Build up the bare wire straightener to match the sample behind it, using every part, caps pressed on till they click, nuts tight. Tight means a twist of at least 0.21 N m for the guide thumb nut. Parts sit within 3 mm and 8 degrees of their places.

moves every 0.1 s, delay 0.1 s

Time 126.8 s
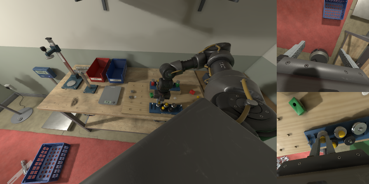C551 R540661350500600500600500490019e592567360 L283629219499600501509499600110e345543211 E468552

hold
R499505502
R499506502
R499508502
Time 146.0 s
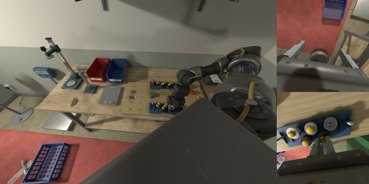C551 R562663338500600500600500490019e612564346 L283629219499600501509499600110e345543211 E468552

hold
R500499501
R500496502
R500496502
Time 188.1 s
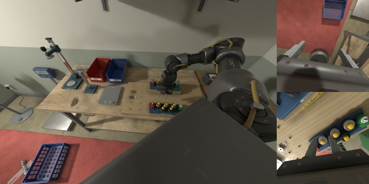C551 R543653358500600500589500454037e594560359 L283629219498600501509499600110e345544211 E468552

R441511522500517500500e453503518
R441512522500517500500
R442513521500517500500
R442514520500517500500
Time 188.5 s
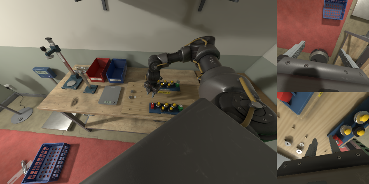C551 R520657365500600500576500435037e571563367 L283629219498600501509499600110e345544211 E468552

R443517520501517500500
R446519520501515500500
R456521517500512500500
R469521513500509500500
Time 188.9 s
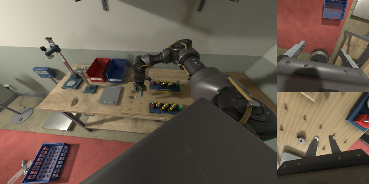C551 R499662373500600500560500420037e550568370 L283629219498600501509499600110e345544211 E468552

R485515507
R494508504
hold
hold
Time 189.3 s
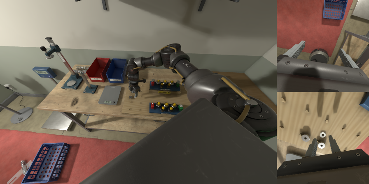C551 R491667375500600500553500415037e541572369 L284629219499600501509499600110e345544211 E468552

hold
R499503502500500500500
R499504502
R500511502
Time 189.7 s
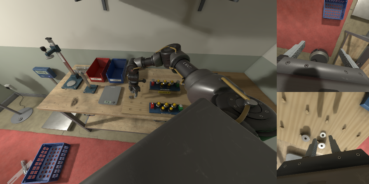C551 R491667375500600500553500415037e541572369 L283629219499600501509499600110e345544211 E468552

R500518502
R499521502
R498519502
R499516502
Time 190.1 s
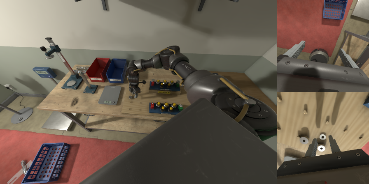C551 R491672375500600500553500415037e540575368 L283629219498600501509499600110e345544211 E468552

R499513502
hold
R499505502
Re512493502
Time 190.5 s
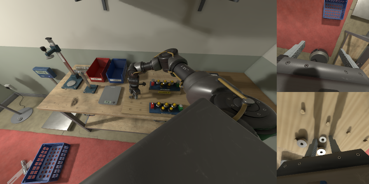C551 R491676375500600500553500415037e539578368 L283629219499600501509499600110e345544211 E468552

R499503502500500500474
hold
hold
hold
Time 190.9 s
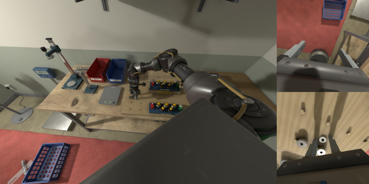C551 R491677375500600500553500415029e539578368 L283629220498600502509499600110e345544211 E468552

hold
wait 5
R498503502
hold
hold
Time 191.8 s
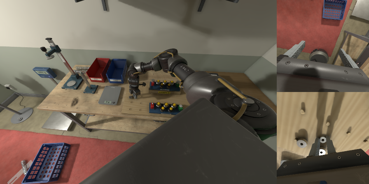C551 R491677375500600500553500415021e539578368 L283629220498600502509499600110e345544211 E468552

hold
R502494500500498500500
R507485496500495500500
R518478489500486500500
R529477481499478499500
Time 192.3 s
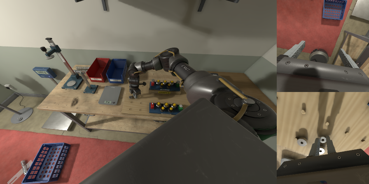C551 R492674374499600501555501417021e542576368 L283629220498600501509499600110e345544211 E468552

R536477476499473499500e549472504
R538478474499471499500
R539479473499470500500
R539480473499470500500
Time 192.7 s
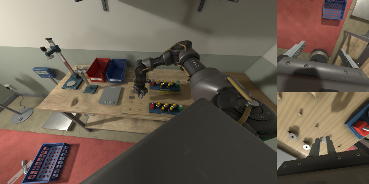C551 R504664366500600501579501439021e555568370 L283629219498600501509499600110e345544211 E468552

R540482472499470499500
R540486473499472499500
R534496476499476499500
R526506482500482500500
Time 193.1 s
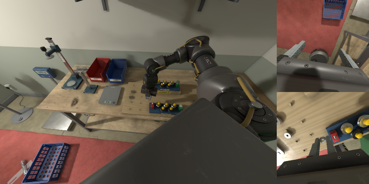C551 R520656354500600500597500474021e571563368 L283629219498600501509499600110e345544211 E468552

R515511490500490500500
R506510498e512498496
R500507502e506496498
R498504502499500499500e505496499
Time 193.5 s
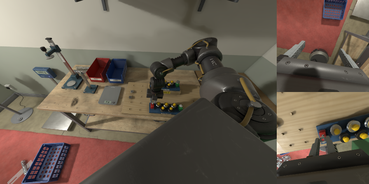C551 R527658349499600500600501490021e577564366 L283628219498600501509499600110e345544211 E468552

R499502501
hold
hold
hold
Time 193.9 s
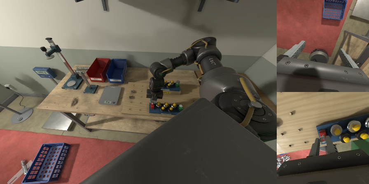C551 R527659349500600500600500491021e577564366 L283629220498600501509499600110e345544211 E468552

hold
R500504502
R500505502
R500507502
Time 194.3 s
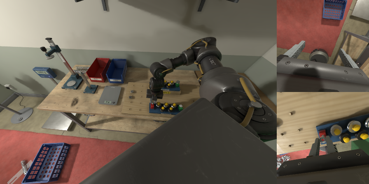C551 R527659349500600500600500490021e577564366 L283629220498600501509499600110e345544211 E468552

R500508502
R500509502
R499509502
R499508502
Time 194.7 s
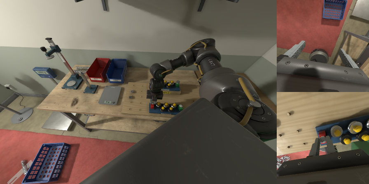C551 R527662349500600500600500490021e576566366 L283629220498600501509499600110e345544211 E468552

R499508502
R500509502
R500509501
R500507501
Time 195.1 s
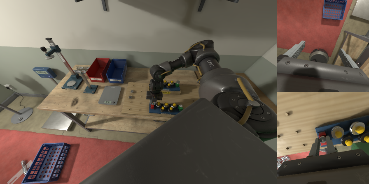C551 R527664349500600500600500491021e576567366 L283629220498600501509499600110e345544211 E468552

R499505502501500500513
R499504502
R499503501500500500500
R500503501
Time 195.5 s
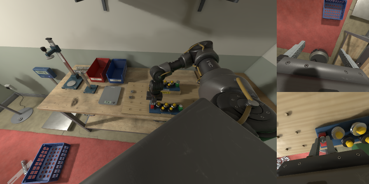C551 R527665350500600501600500491021e576568366 L283629220498600501509499600110e345544211 E468552

hold
hold
hold
hold
